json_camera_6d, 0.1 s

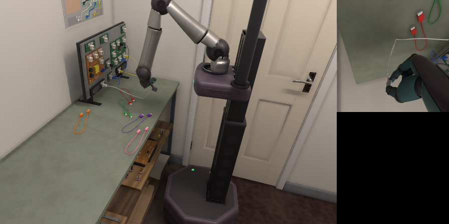R -91 -193 1556, 51 -25 82, -65 51 56, 1, tips 14 36 124, 16 59 126, 7 45 63, -10 42 57, -22 41 52. Base. Camera 1667, 7 -84 -53
{"arm": {"position": [-0.091, -0.193, 1.556], "rotation": [0.561, 0.821, -0.100, -0.649, 0.512, 0.563], "gripper": 0.001, "thumb": [0.014, 0.036, 0.124], "index": [0.016, 0.059, 0.126], "middle": [0.007, 0.045, 0.063], "ring": [-0.010, 0.042, 0.057], "little": [-0.022, 0.041, 0.052]}, "base": [0.000, 0.000, 0.000]}

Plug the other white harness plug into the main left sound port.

{"arm": {"position": [-0.097, -0.200, 1.553], "rotation": [0.715, 0.698, -0.032, -0.595, 0.632, 0.497], "gripper": 0.000, "thumb": [0.016, 0.050, 0.120], "index": [0.018, 0.046, 0.121], "middle": [0.007, 0.045, 0.063], "ring": [-0.011, 0.042, 0.057], "little": [-0.021, 0.041, 0.052]}, "base": [0.000, 0.000, 0.000]}
